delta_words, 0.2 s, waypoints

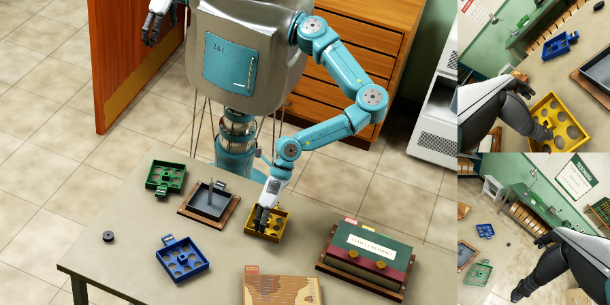R -94 1013 1539, 0 100 0, -49 0 -87, 96, tips 15 -12 123, 21 106 124, 4 106 125. L 231 1468 1295, 0 100 1, 32 -1 95, 80, tips 15 1 124, 21 -94 126, 4 -94 125. Base. Camera 1530, 6 68 73, 100 -9 0

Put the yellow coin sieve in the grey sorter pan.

R right 0 L tipaway 0t500500500i500500500m500500500
